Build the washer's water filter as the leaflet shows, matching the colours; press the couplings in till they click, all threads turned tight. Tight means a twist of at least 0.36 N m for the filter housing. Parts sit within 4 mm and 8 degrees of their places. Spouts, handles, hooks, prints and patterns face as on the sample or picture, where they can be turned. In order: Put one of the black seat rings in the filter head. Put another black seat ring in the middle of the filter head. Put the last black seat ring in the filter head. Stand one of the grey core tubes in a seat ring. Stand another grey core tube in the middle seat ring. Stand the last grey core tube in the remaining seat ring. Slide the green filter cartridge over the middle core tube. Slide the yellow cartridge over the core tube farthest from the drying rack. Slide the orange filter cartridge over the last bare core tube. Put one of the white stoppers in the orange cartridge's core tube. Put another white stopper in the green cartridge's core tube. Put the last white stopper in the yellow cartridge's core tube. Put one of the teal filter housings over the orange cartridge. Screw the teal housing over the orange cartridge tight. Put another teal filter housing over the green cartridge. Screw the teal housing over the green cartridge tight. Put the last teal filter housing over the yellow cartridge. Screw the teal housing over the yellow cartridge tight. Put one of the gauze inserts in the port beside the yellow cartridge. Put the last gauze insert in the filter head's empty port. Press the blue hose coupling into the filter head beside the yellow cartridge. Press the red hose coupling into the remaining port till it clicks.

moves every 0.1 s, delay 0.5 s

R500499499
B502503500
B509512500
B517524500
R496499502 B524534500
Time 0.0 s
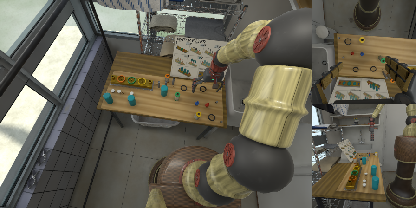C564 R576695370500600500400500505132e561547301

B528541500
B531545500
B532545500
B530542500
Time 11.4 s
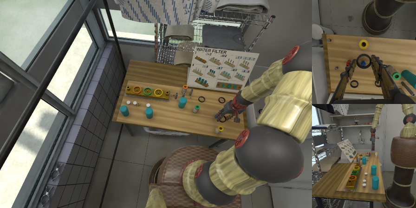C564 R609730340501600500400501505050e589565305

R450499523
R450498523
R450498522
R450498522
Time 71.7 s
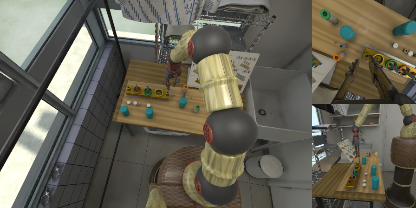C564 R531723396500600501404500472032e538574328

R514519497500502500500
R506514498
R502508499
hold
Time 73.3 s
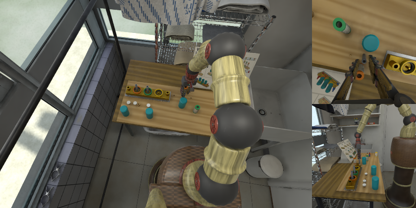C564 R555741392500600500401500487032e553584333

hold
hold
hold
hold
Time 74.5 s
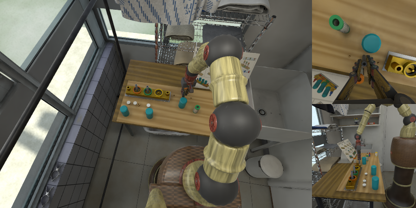C564 R555743392500600500401500487015e553587335

R450483507
R448488507
R448491507
R451495505
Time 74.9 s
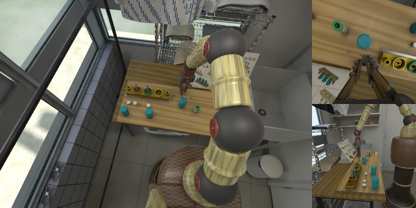C564 R548730393500600500401500487015e549578331

R456500504
R467507503
R478512503
R490513501
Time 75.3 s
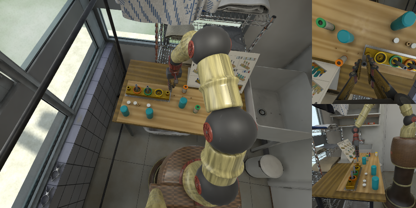C564 R526724397500600500401500487015e538575328

R498509499
hold
R502499499
R501498499
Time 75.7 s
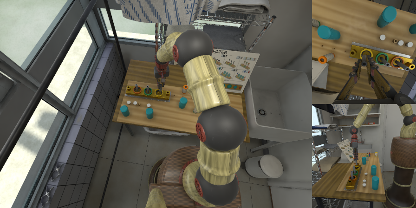C564 R509726399500600499401500487015e528578330

hold
hold
R501499499
R501500499
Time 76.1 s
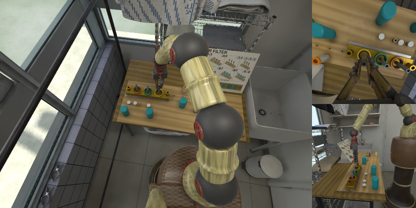C564 R507729399499600500401499487015e526582331

R501501499
R501501499
R501501499
R501501499
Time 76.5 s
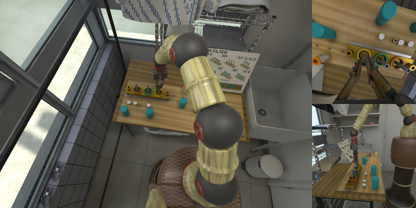C564 R507730399500600500401499487015e526582331

R501501499
R501501499
R501501498
R501500498
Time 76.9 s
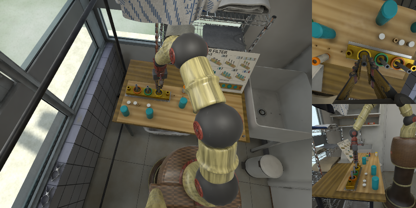C564 R507731399500600500401499487015e526583332

hold
R501499499
hold
hold
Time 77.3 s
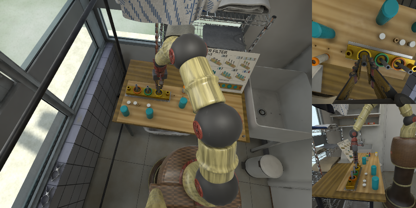C564 R507732399500600500401499487015e526584332

R501500499
R501501499
R501503498
R501504498
R501506498
R501507498
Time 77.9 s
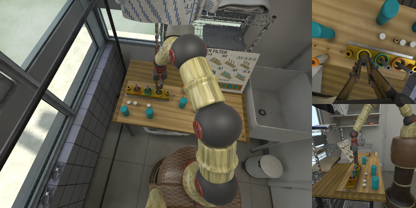C564 R507733399499600500401499487015e526584332

R501507498
R501506498
R501504498
R501505497
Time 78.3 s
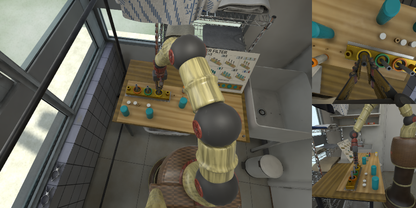C564 R507734399499600500401499487015e526585333

hold
hold
R501504498
R501502498500500500512
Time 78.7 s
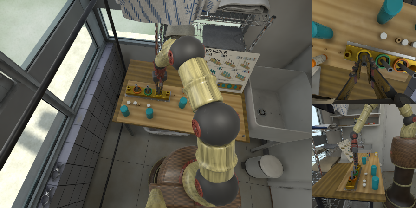C564 R507736400499600500401499487015e525587334

R501501498
R501499499
hold
hold
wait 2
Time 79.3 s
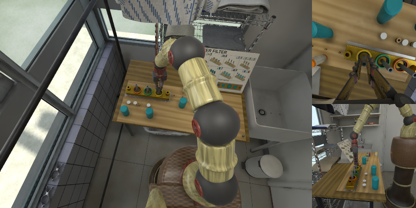C564 R507736400499600500401499487015e525587334

hold
hold
hold
R501493499
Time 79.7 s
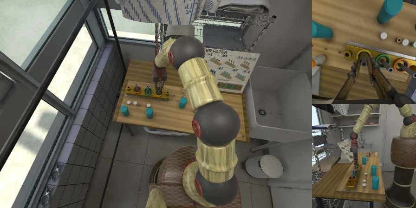C564 R507737399500600500401500487026e525587333

R501487498500500500524
R502479498
R506474496
R518475491
R530481484
